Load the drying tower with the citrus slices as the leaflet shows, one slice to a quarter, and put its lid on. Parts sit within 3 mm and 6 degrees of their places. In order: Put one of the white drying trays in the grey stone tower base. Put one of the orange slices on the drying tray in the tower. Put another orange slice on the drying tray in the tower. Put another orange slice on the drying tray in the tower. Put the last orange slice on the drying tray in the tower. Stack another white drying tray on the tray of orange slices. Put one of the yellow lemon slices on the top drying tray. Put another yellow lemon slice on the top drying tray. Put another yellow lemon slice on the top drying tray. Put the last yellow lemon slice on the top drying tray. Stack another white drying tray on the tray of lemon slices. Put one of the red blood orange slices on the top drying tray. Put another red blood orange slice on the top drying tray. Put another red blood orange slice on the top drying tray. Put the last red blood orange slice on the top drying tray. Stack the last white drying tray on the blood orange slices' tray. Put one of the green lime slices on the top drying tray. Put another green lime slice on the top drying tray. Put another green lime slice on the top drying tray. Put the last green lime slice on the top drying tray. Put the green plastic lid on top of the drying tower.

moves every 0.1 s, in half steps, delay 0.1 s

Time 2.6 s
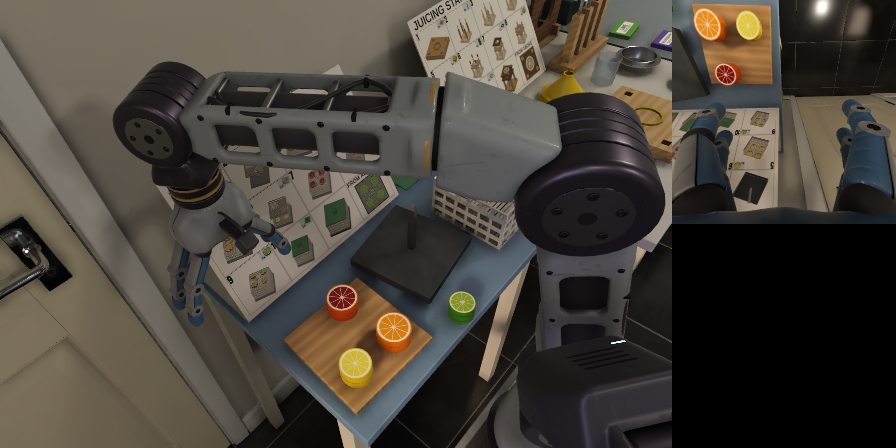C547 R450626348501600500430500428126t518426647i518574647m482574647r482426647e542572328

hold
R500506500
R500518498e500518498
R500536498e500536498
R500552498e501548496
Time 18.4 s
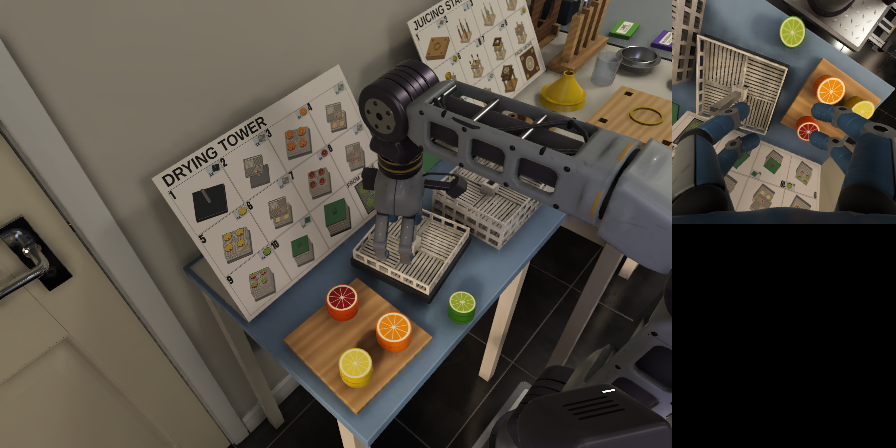C547 R508645376501600500475501403066t518454647i518537638m482537639r482463638e578589310

R486532416498466502500t500505493
R486556427498470502500t500504495i500500499
R489574445498478500500t500502500i500497499m500497499r500503499
R493578468500486500500t500504502i500492498m500492498r500508498
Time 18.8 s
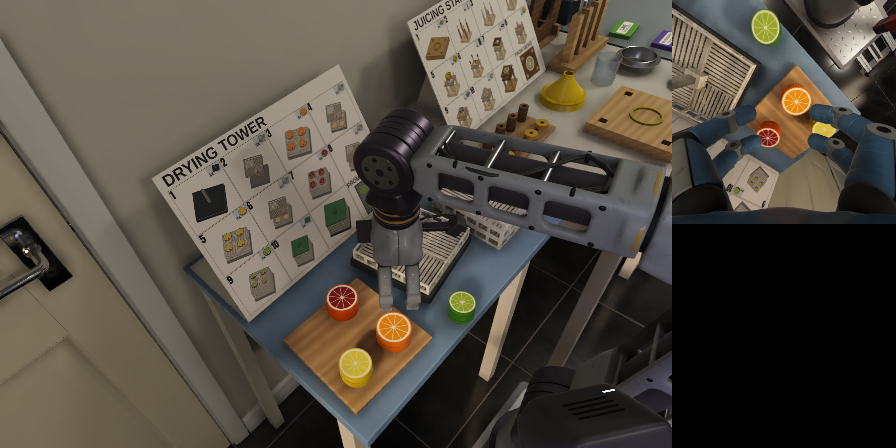C547 R505652357500600500502500400054t518464636i518534634m482535635r482466634e587590308

R496566487t500500499i500501500m500501500r500499500
R498550498t500500497
R500528500m500504501
R500512500
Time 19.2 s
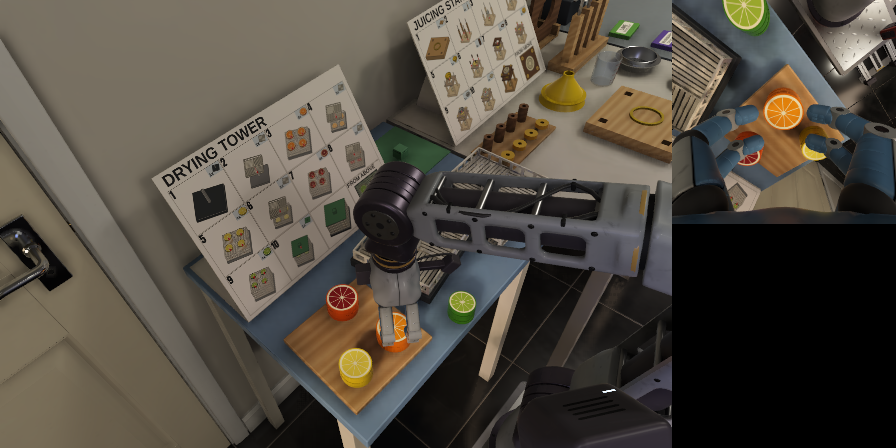C547 R504666353501600501508500400050t518466635i518533634m482533634r482467634e588590310

hold
R500500500
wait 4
R500518500
R500536500
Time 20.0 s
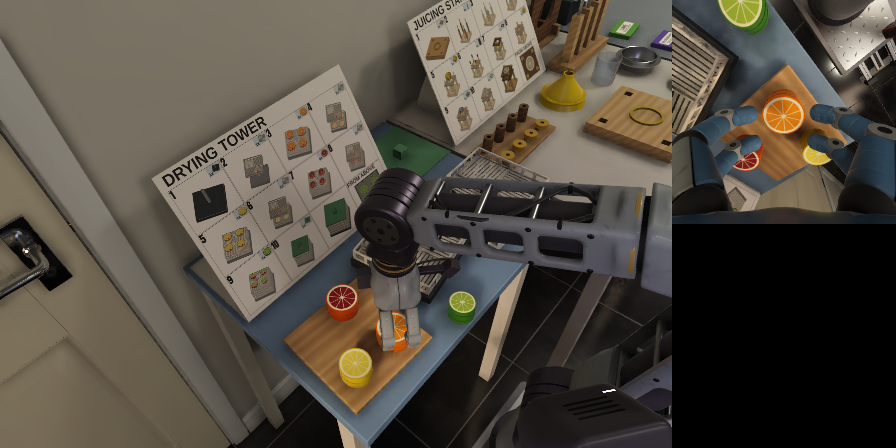C547 R504667353500600500508500400052t518466634i518534634m482534634r482466634e588590310

R500540502
R500528500
R500514500500500502500
hold
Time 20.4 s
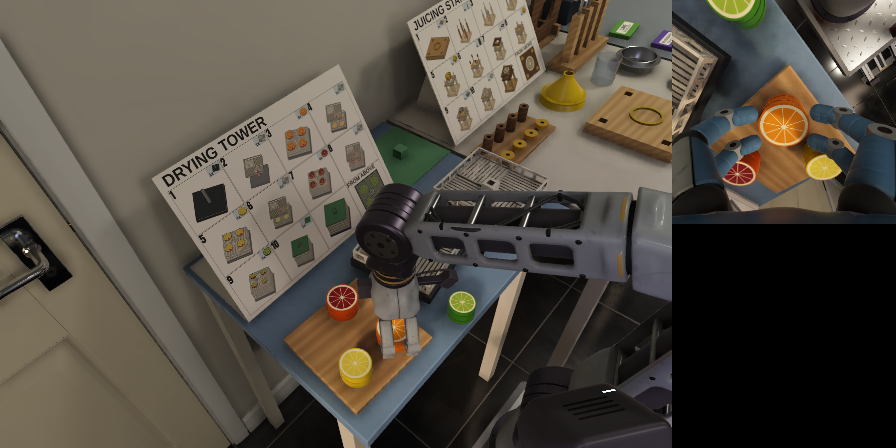C547 R504674353500600500508500400053t518466634i518534634m482534634r482466634e586590310

hold
hold
R500502500t500504496i500497496m500497496r500503496
Rt500505496i500495496m500495496r500505496
hold
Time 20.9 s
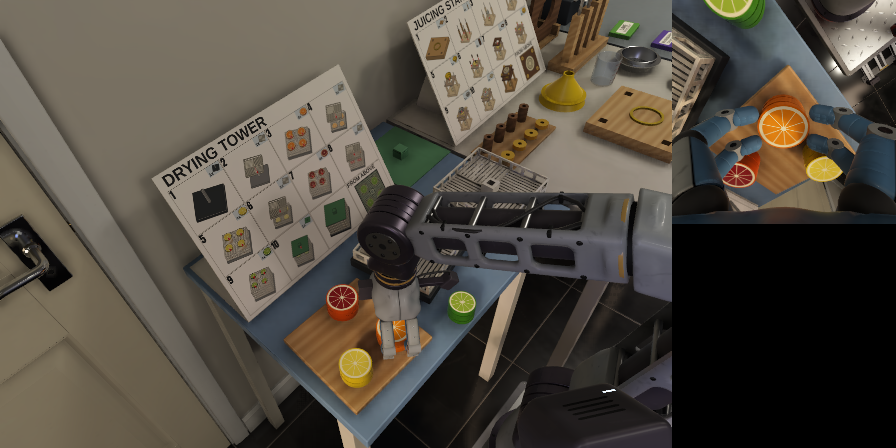C547 R504675353500600500508500400048t518468632i518533632m482532632r482467632e587590310

Ri500496499m500496499r500504499
Ri500495500m500495500r500505500
R500498502t500496502m500499500r500500501
R500484502t500499501i500498499m500497499r500503499
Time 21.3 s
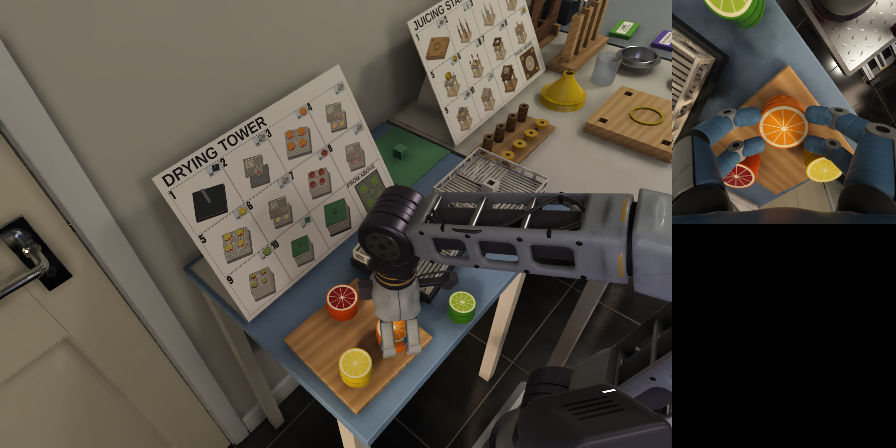C547 R504675353500600500508500400042t518470631i518528631m482529631r482470631e587590310

R501468504498502500500t500502500i500495498m500494497r500507497
R508458514496510499500
R513456529496522501500
R519460542494530501500
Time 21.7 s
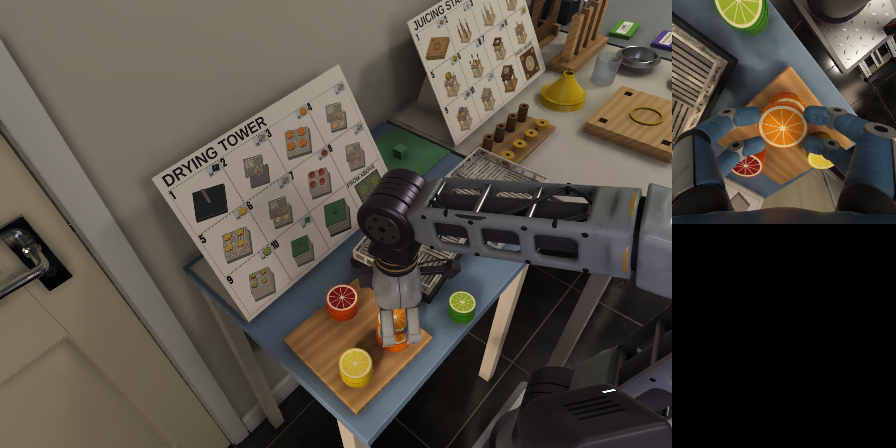C547 R505668355500600498504498400042t518470632i518527630m482528630r482470631e587590309

R522464548492534501500
R524468551492536501500
R524466551491538503500m500495499
R524468551491538503500
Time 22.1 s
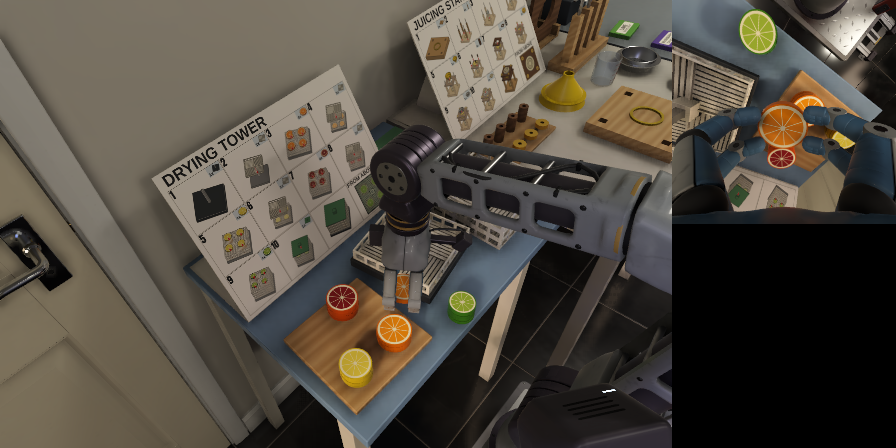C547 R509661364497600493480493402041t518470631i518527630m482528630r482471630e583590307

R524468551492538501500
R524468551492536501500
R524468551492536501500r500506498
R524476551492536501500
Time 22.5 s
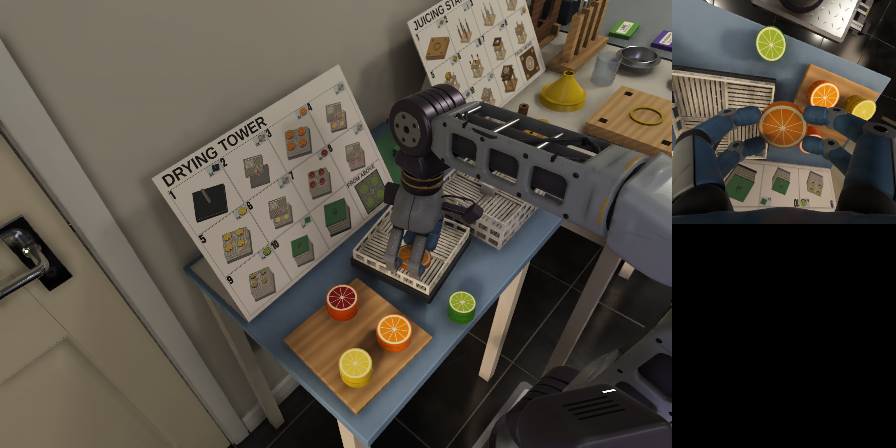C547 R514654374493599488455486412041t518470631i518527630m482527630r482471630e577589307

R522490548492536501500
R519532540494530501500
R513570531496522501500
R507588516498512500500
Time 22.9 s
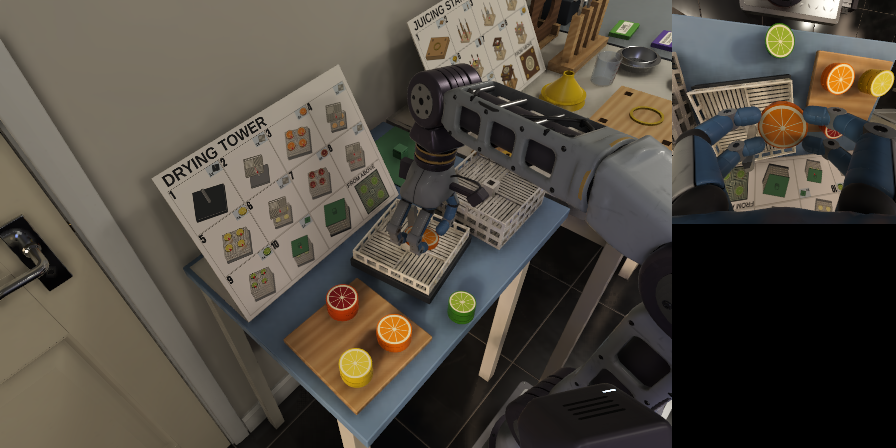C547 R518656383489598485437481425041t518470631i518527630m482527630r482471630e572588310

R503582507
R500560500
R500540500
R500520500
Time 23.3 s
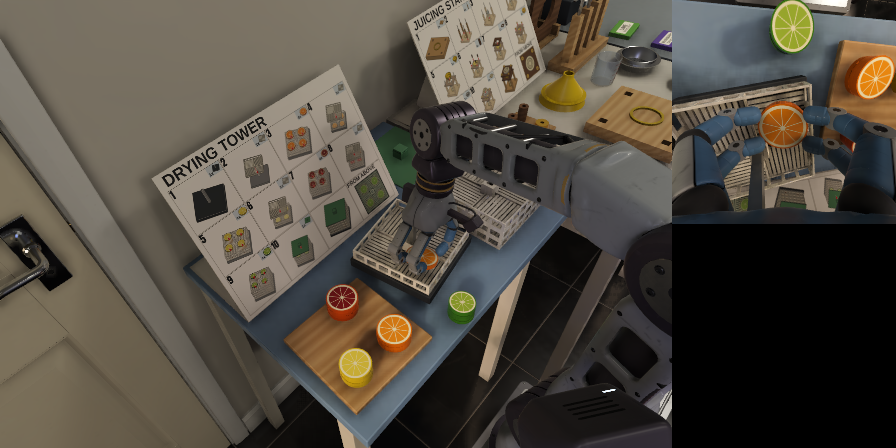C547 R519671385489598484434481427041t518470631i518527630m482527630r482471630e570588313

hold
hold
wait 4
R500504500t500501500i500498499m500498499r500503499
R498510500t500499500i500499500m500499500r500501500
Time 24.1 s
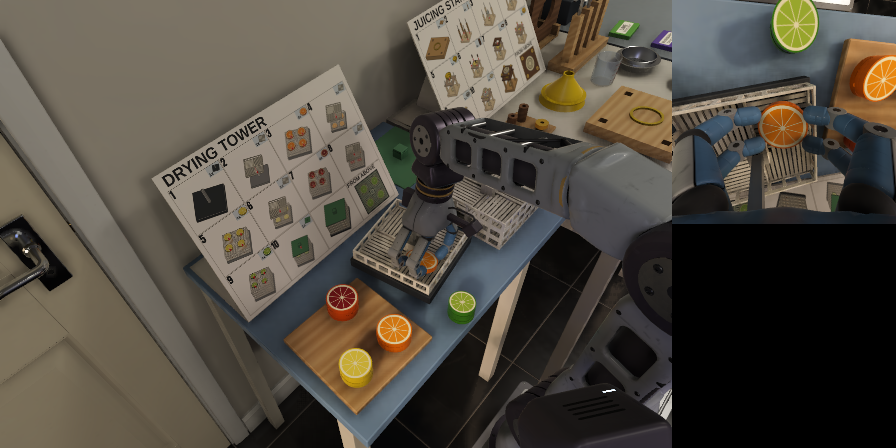C547 R519672385489598485434481427041t518470631i518527630m482527630r482471630e570588313

R498510498i500501500m500501500r500499500
R498508500
Rt500499500i500502500m500502500r500498500
R500502500t500497501i500505501m500505501r500496502
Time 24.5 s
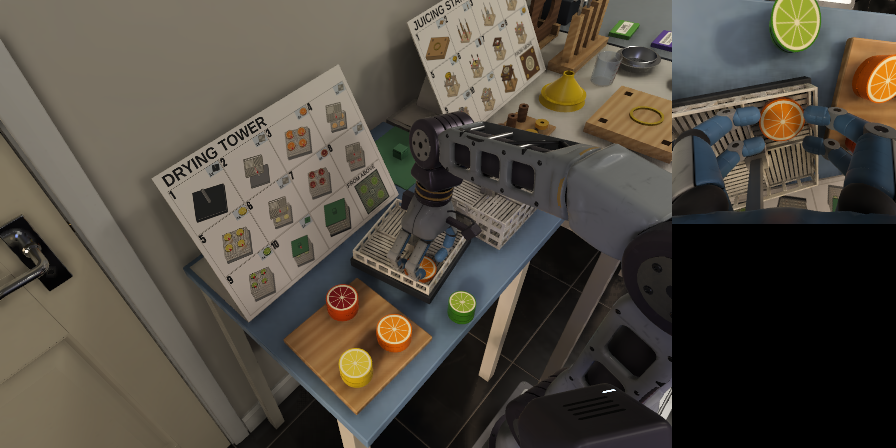C547 R518674384489598485434481427042t518469632i518527630m482528630r482470631e570588314

Rt500496503i500507504m500506504r500495504
Rt500497502r500497503
Rt500499501
R500490500
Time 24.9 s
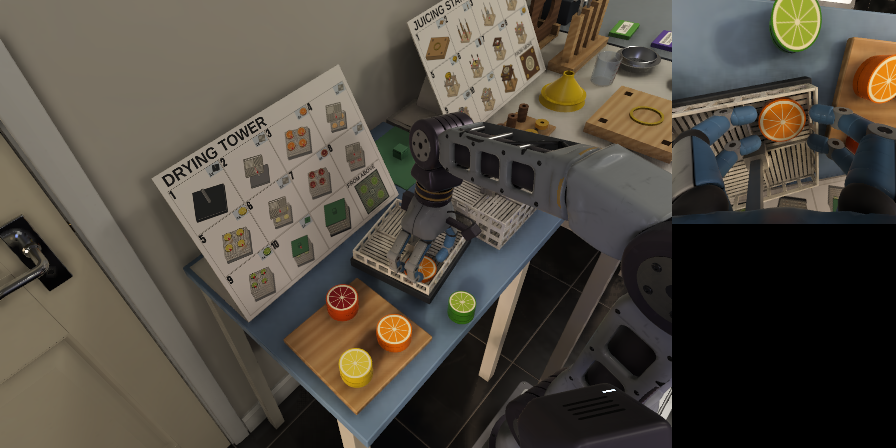C547 R518674385489598485434481427053t518465634i518534634m482534634r482465634e570588314

R500474500
R500452500
R500430500
R499410496500498500500
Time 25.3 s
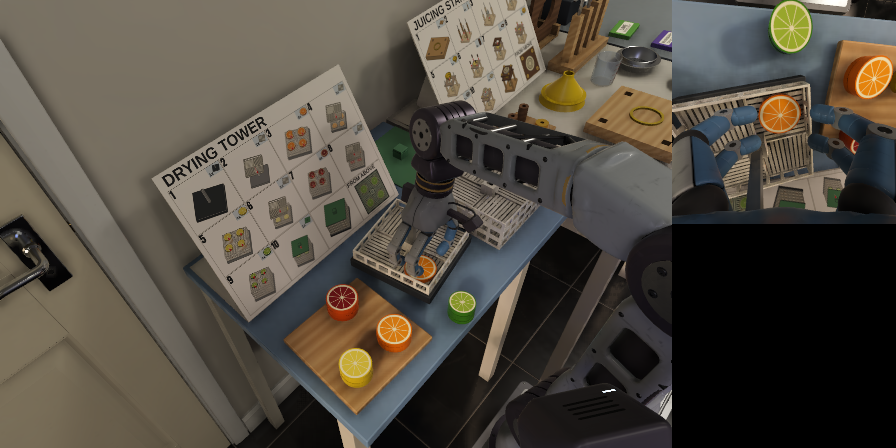C547 R518669384489598485434481427053t518466634i518535634m482534634r482465634e570588313

R496400487502492500500
R488418476504482499500
R482456462506472499500
R478496453507466497500
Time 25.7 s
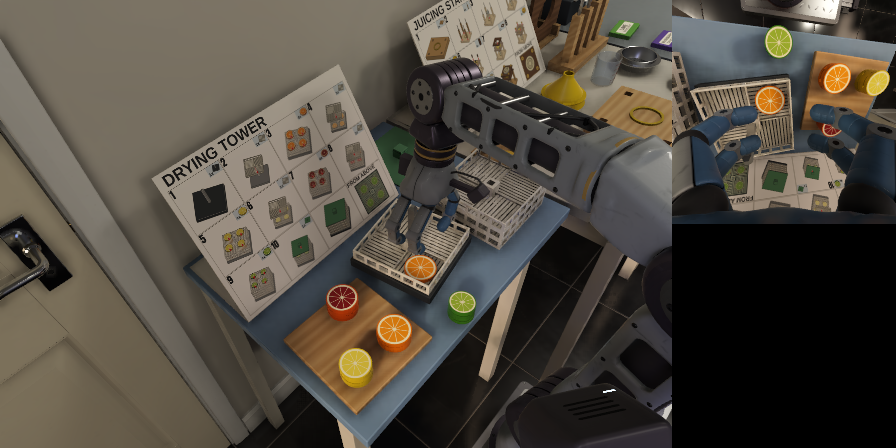C547 R517650381491599486440483422053t518465634i518535634m482534634r482465634e573588310

R477518447507462497500
R474530449509462497500
R476532449508462499500
R478532450508462499500
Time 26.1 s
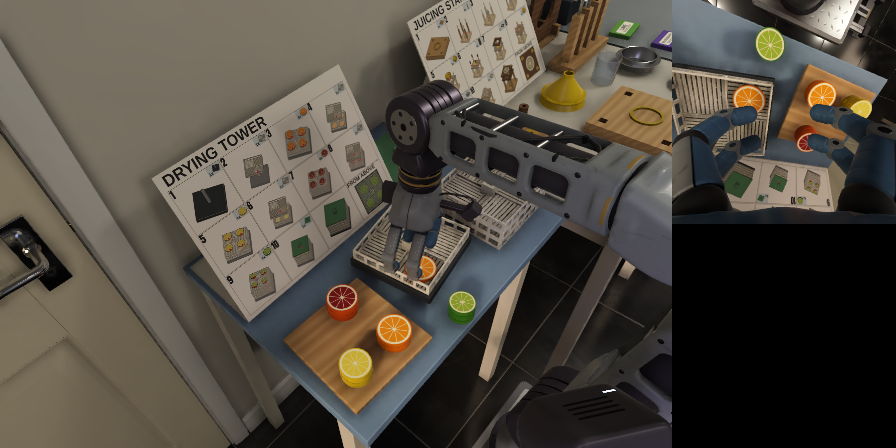C547 R512654371495599490462489408053t518465634i518535634m482534634r482465634e578589307

R476532449508462499500
R476530449508462499500
R476532449509464497500
R478530452508466499500
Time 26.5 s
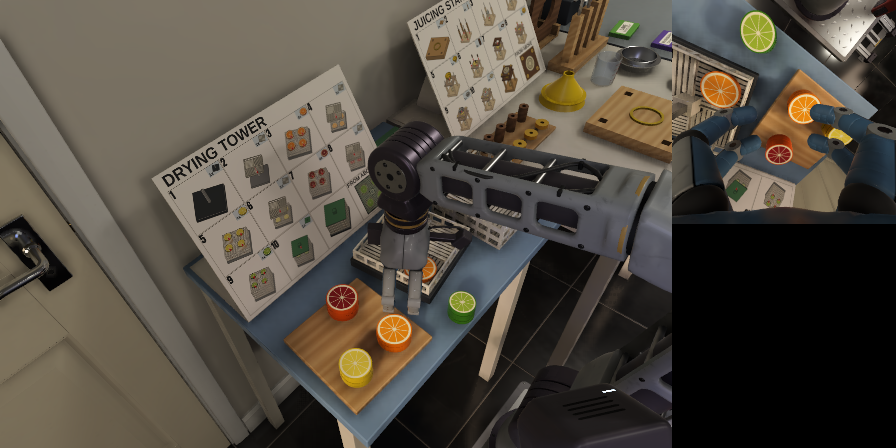C547 R508660361499600495488495401053t518465634i518535634m482534634r482465634e584590307

R481530456506468499500
R485530469504476499500
R491532482502488500500
R497526493500496502500
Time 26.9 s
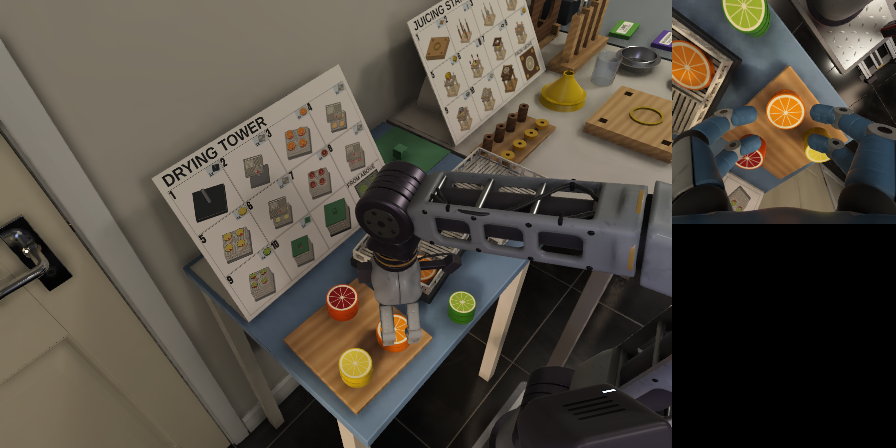C547 R505666354500600500506500400053t518465634i518535634m482534634r482465634e587590309

hold
R500504500500500500500
R500500500
hold
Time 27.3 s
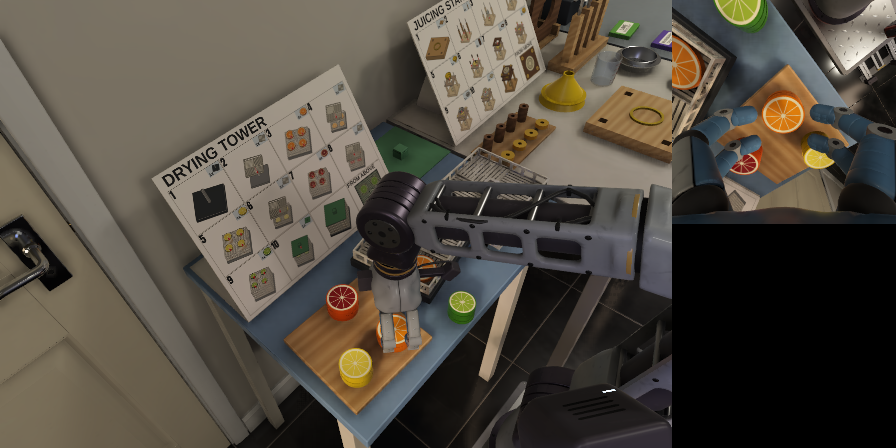C547 R504669353500600500508500400053t518465634i518535634m482534634r482465634e588590309

hold
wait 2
R500518502
R500534502
R502540502
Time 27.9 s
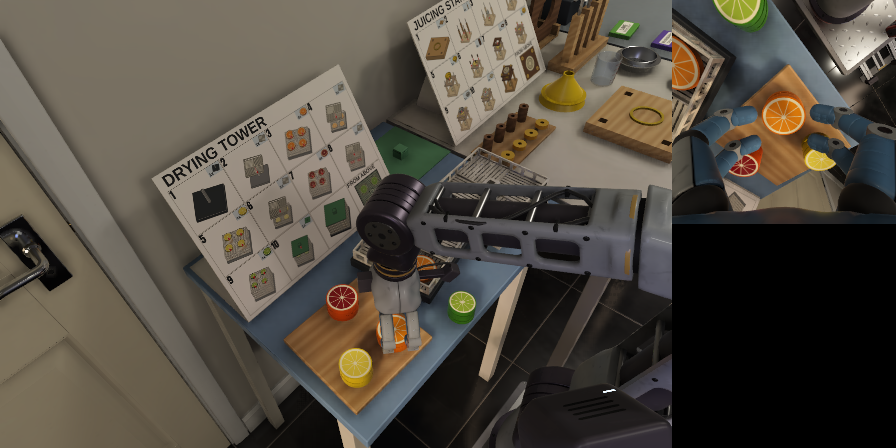C547 R504671353500600500508500400053t518465634i518535634m482534634r482465634e587590310

R500528500
R500516500
hold
hold
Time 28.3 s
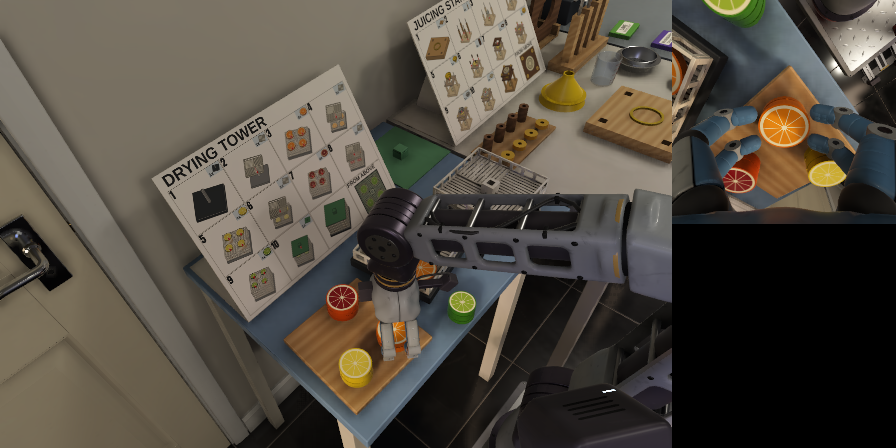C547 R504676353500600500508500400053t518465634i518535634m482534634r482465634e586590310

hold
Rt500505497i500497497m500497497r500504497
R500502500t500506497i500495497m500495497r500505497
Rr500505497
Rt500501499i500496499m500496499r500504499
Ri500496499m500495499r500505499
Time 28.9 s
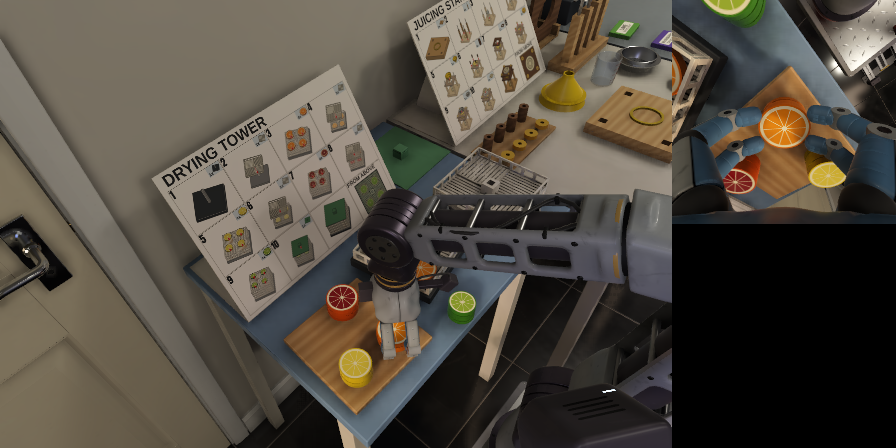C547 R504676353500600500508500400044t518471631i518531631m482530631r482470631e586590310

R500498500t500501500i500495500m500499500r500501500
R500484500t500504499i500498499m500498499r500502499
R500468502t500507499i500495498m500495498r500506498
R494448509498504500500t500508498i500493497m500493497r500507497
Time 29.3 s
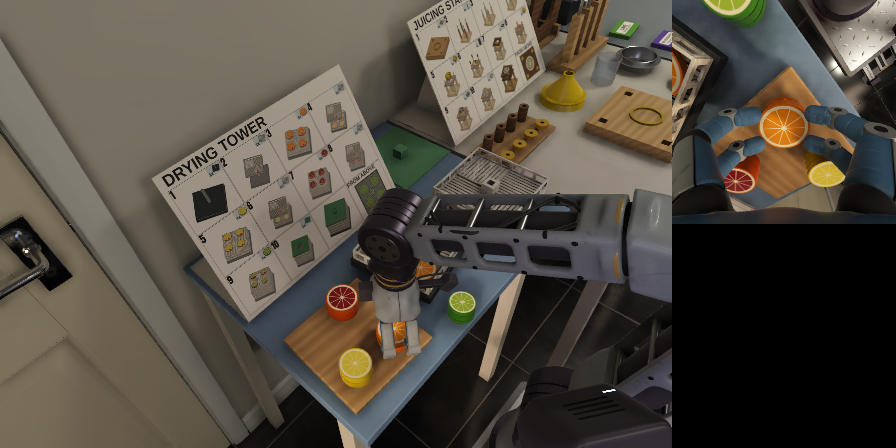C547 R504676353500600500508500400042t518471631i518528631m482529631r482471631e586590310

R486438522498508502500t500507498m500492497
R469450549494518501500r500506498
R455472573491526503500i500492497
R448494590489532502500
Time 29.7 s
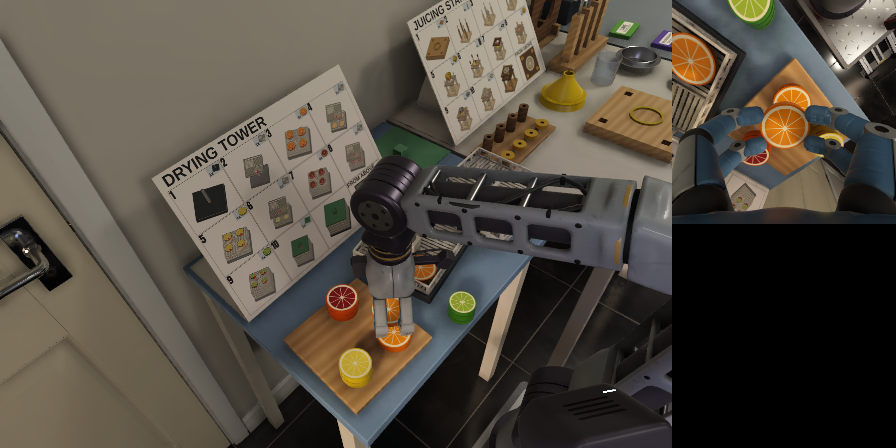C547 R502666356499600499504499400040t519473631i518529631m482529631r482472630e583589311

R456502592489534504500
R472508593489534504500
R494508592491534505500
R523508591491534505500t500505498i500493498m500493498r500504499
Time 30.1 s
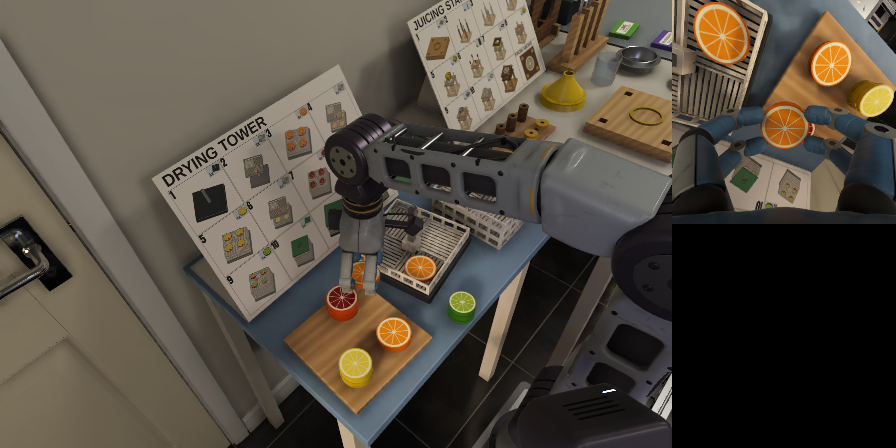C547 R492664376496599490479490403039t519473631i518528631m482529631r482473630e566588320

R542508584491534505500t500504498i500495498m500495499r500503500
R547516571491528503500
R539528554494520501500m500495498r500504499
R525534531498512502500
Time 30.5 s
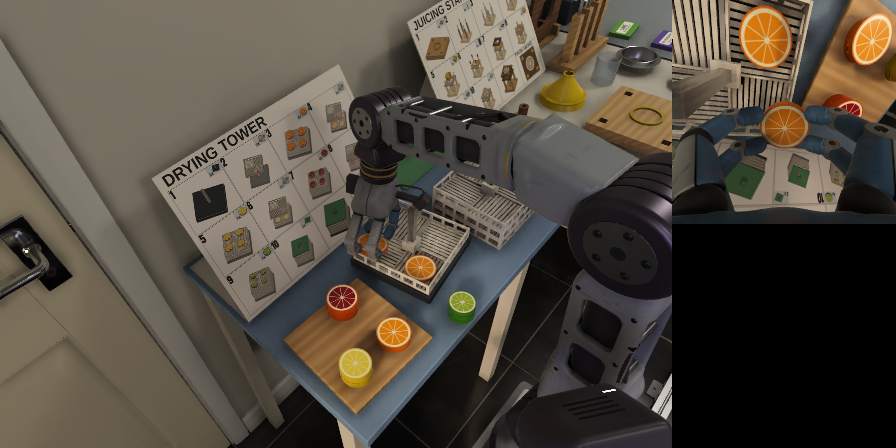C547 R499666392490598485459482411039t519473631i518528631m482529631r482472631e561588327

R510530512500506500500
R502518502
hold
hold
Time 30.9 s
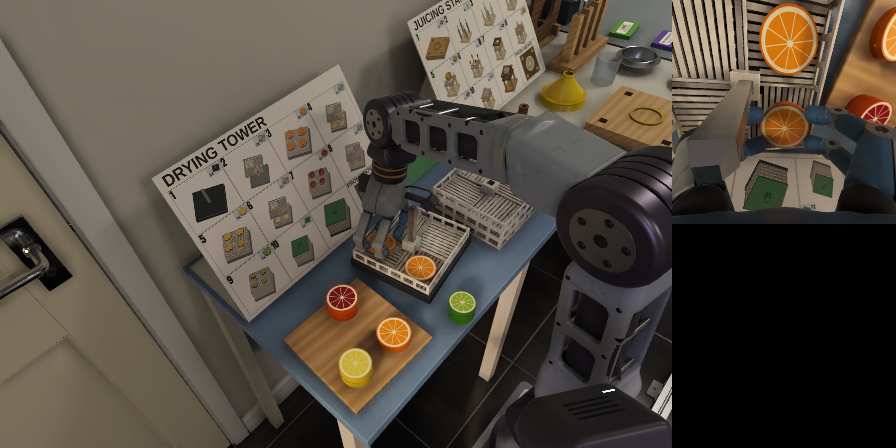C547 R502672397489598484454480414040t519473631i518528631m482529631r482472631e560588330

hold
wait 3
R500504500t500502499i500497499m500498499r500502499
R500508502t500499500i500499500m500499500r500501500
R500510502i500501500m500501500r500499500
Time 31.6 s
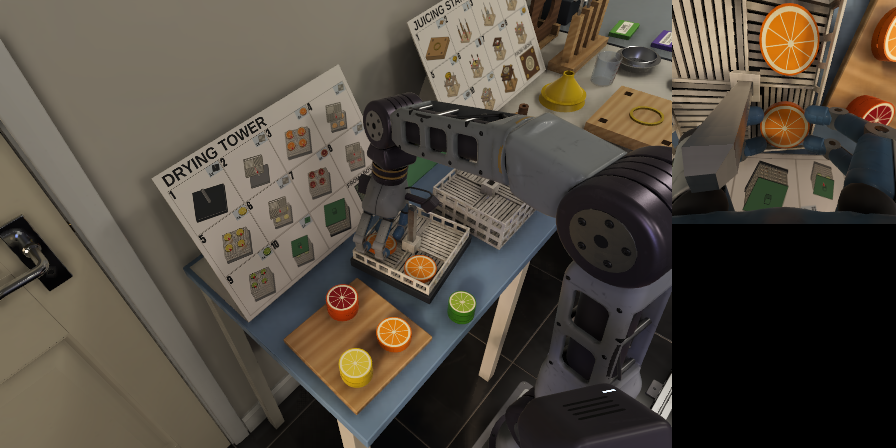C547 R502673397489598484454481413040t519473631i518528631m482529631r482472631e560588330

R500508502t500499500
Rt500499500i500502500m500502500r500498500
Rt500496500i500504500m500504501r500496500
Rt500495502i500505503m500505504r500494503
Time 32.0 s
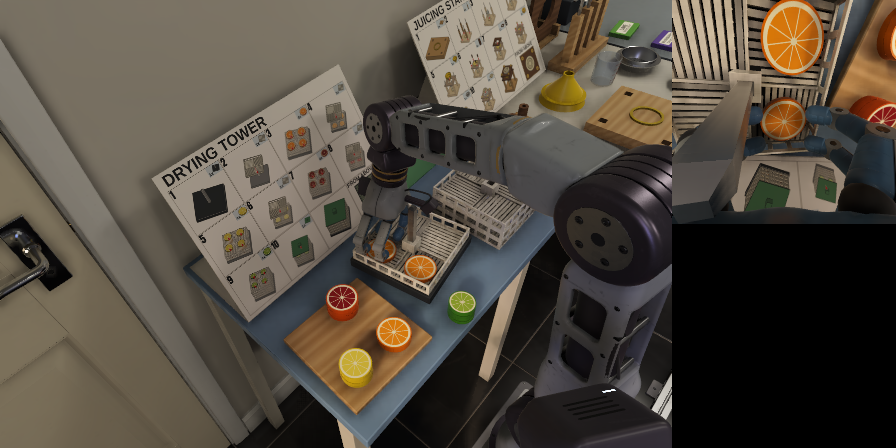C547 R502674397489598484454481413042t519471631i518530631m482530631r482471631e560588330

Rm500504503
hold
R500492498t500499500r500499501
R500478498
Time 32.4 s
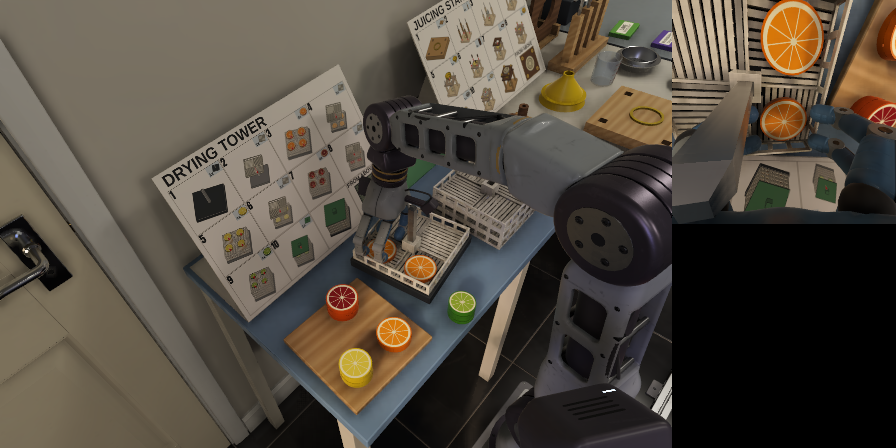C547 R502674397489598484454481413052t519467633i518534634m482535634r482466634e560588330

R497458493502498500500t500499500
R492442486502494500500t500499501
R482444464504488499500
R468466438507478497500
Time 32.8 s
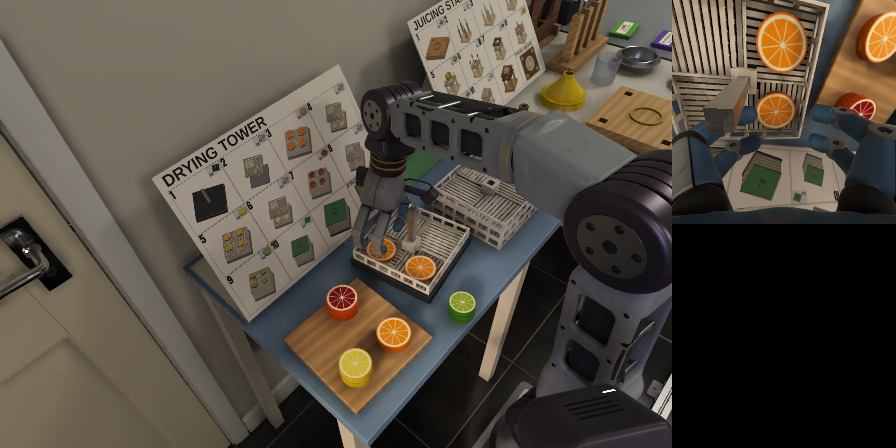C547 R501665395489598485456482412053t519466634i518534634m482535634r482465634e561588328

R460490414509470497500
R460506406509466497500
R470512405511466496500
R487514409511466496500
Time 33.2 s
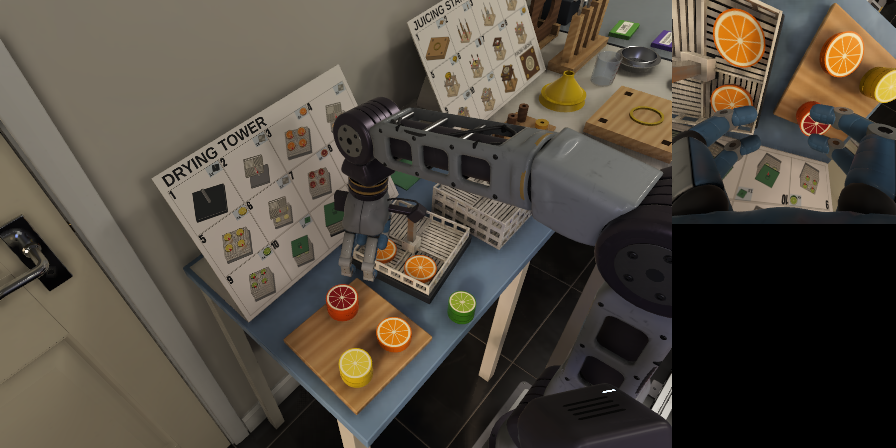C547 R493663378494599490475489404053t519466634i518534634m482535634r482465634e566588321

R513512411509468497500
R537512415509468497500
R551514426509470497500
R551516438507474497500
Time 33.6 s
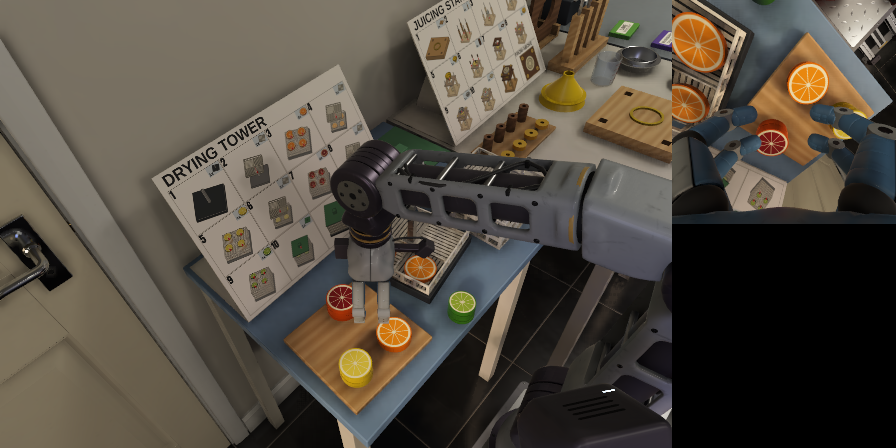C547 R497666361498600497497497400053t519466634i518534634m482535634r482465634e576588314

R540520458505482497500
R522522477502490498500
R508520491
hold
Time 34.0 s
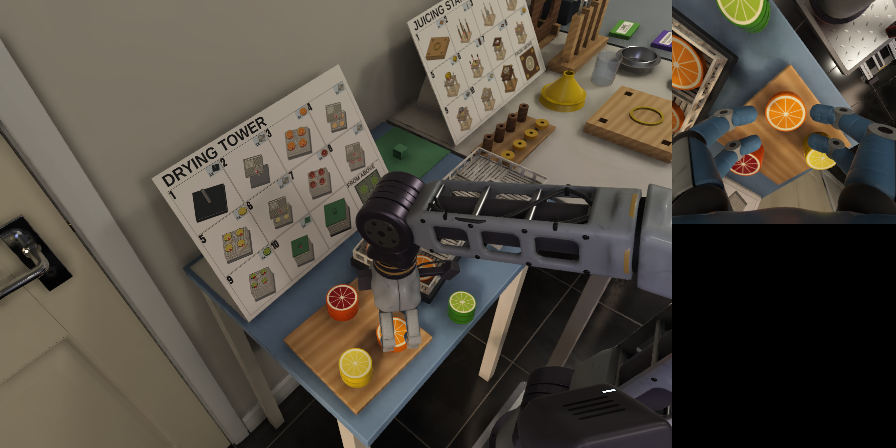C547 R504669354500600500508500400053t519466634i518534634m482535634r482465634e587590310

R500504500
hold
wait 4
R498518498
R498536498
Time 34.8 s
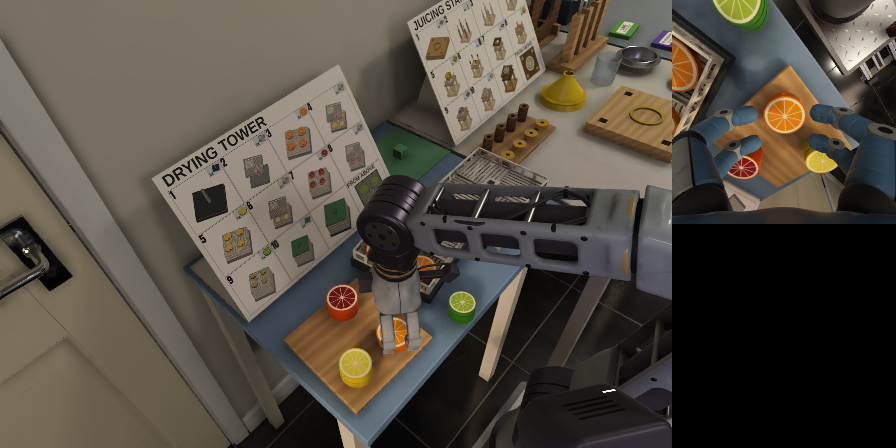C547 R504671353500600500508500400053t519466634i518534634m482535634r482465634e587590310

R498540498
R500530500
R500516500
hold
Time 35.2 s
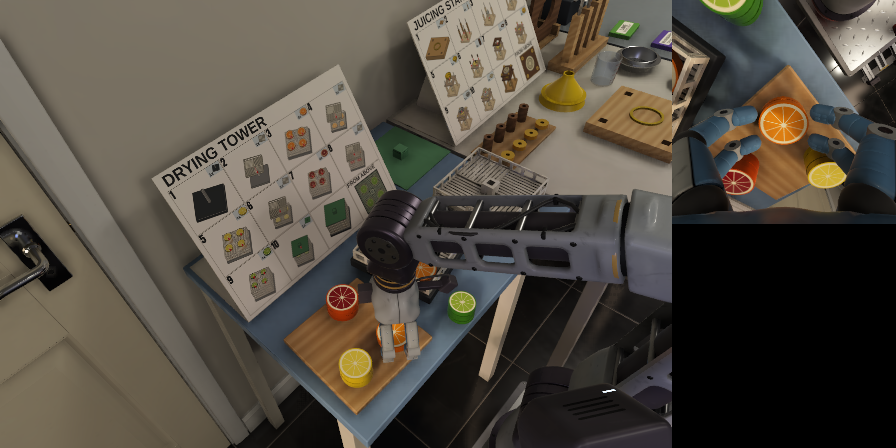C547 R504677353500600500508500400053t519466634i518534634m482535634r482465634e586590311

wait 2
R500500500t500504497i500496497m500496497r500504497
R500502500t500505497i500495497m500495497r500505497
Rm500495497r500505497
Ri500496499m500496499r500504499
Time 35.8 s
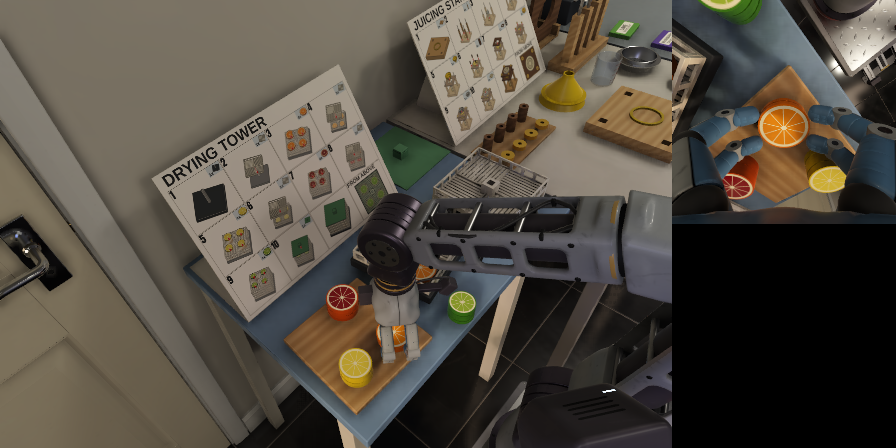C547 R504678353500600500508500400047t519469632i518531632m482532632r482468632e585590311

Ri500495500m500496500r500505500
R500498500t500501500m500496500
R500482500t500499501i500498499m500498499r500503499
R500464502t500501500i500495497m500494497r500506497
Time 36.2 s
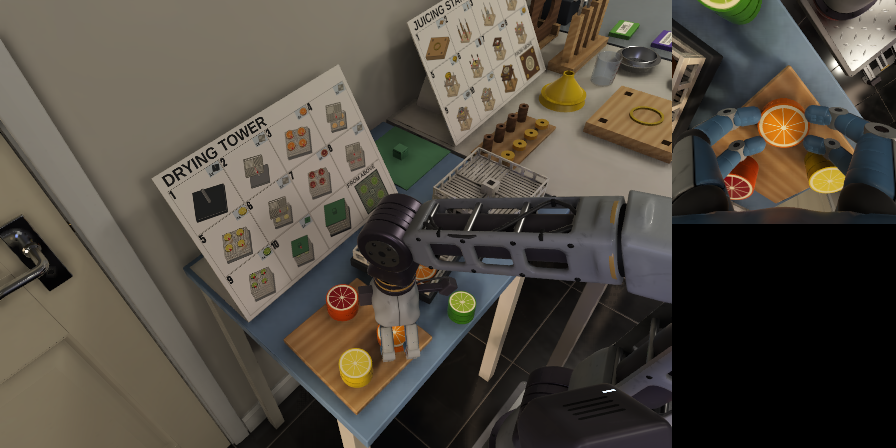C547 R504678353500600500508500400043t519470631i518529631m482529631r482471631e585590311

R502438511502502500500t500502500i500494497m500493497r500508497
R504420521502508498500
R509416544504518499500
R510424569506528499500
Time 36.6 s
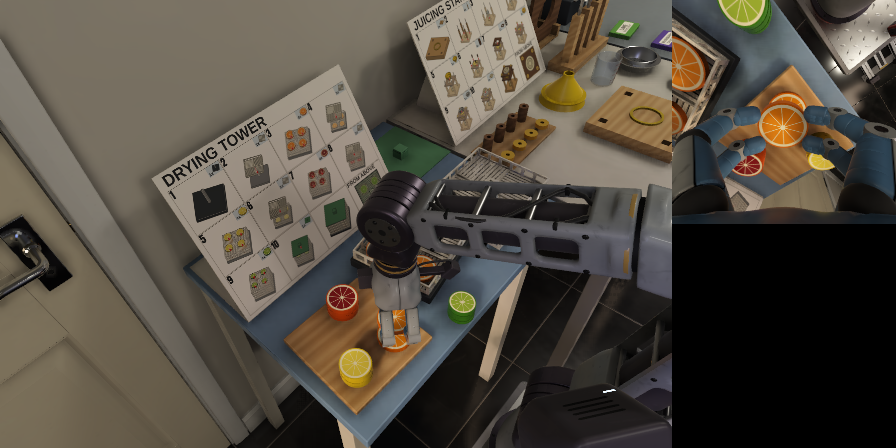C547 R505667355500600501506501400042t519470632i518527630m482527630r482471631e587590309

R513440588509534497500t500502499m500495498r500507497
R514454594509538495500
R515466598509538495500
R515466598511538498500
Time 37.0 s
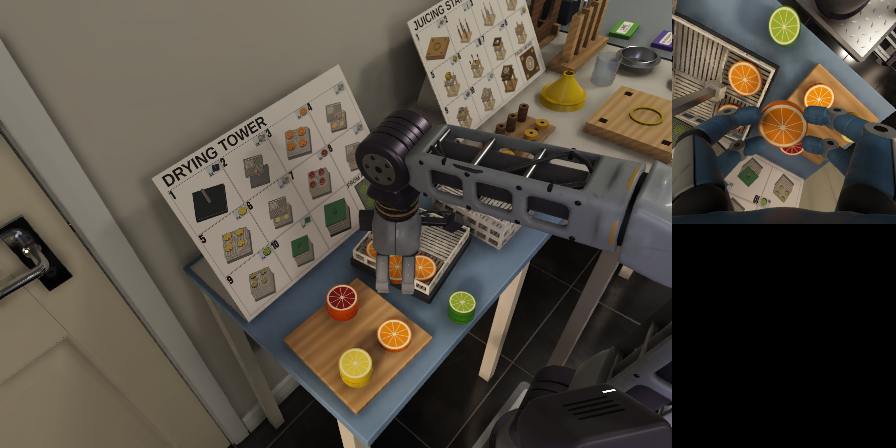C547 R507654371502600505484505401041t519470632i518527630m482527630r482471631e581589309

R515466598511540498500
R515466598511540498500
R515468598511538498500
R514474596511538498500
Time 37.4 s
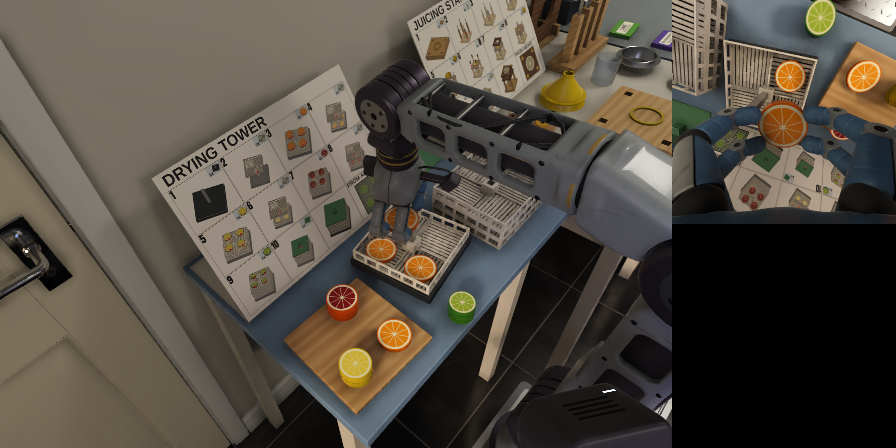C547 R510648388505599510461511409041t519470632i518527630m482527630r482471631e571588315

R513500591511536498500
R512534581509532497500
R509574554507522497500
R503598527
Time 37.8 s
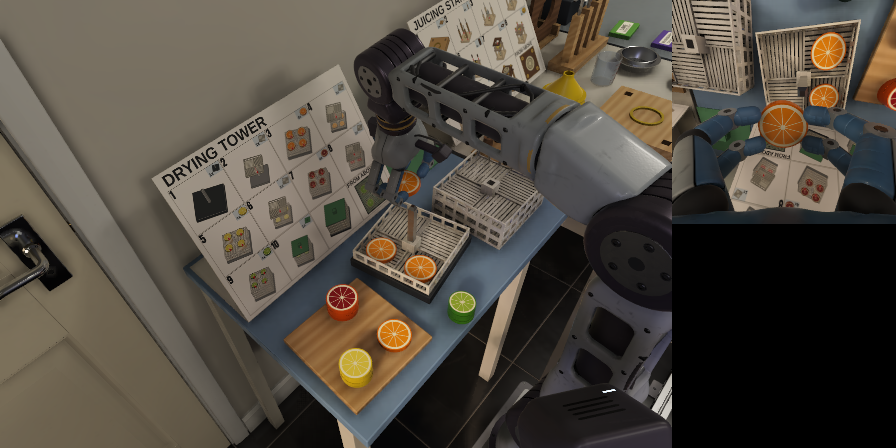C547 R513647410510599514437517424041t519470632i518527630m482527630r482472631e563588324

R501602506
R500590500502500500500
R498568498
R500546500
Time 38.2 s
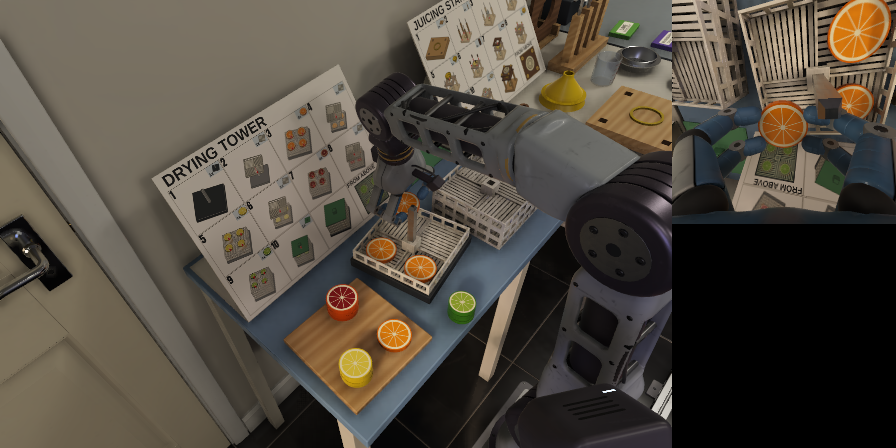C547 R513666413511598515434519427041t519470632i518527630m482527630r482472631e561588327

R500522500
hold
hold
hold
